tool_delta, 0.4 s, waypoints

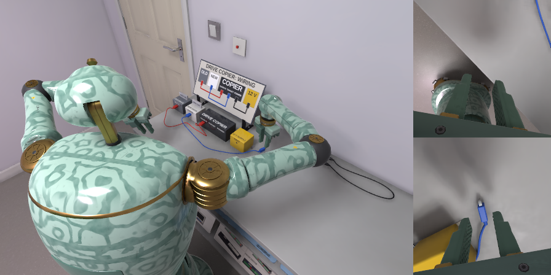R 224 722 721, 0 100 0, 48 0 -88, 30. L -297 642 742, 24 96 14, 96 -21 -19, 30. Base. Camera 779, -4 68 73, 100 5 0

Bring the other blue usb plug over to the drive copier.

R511501542502500501500 L501500500500499500500
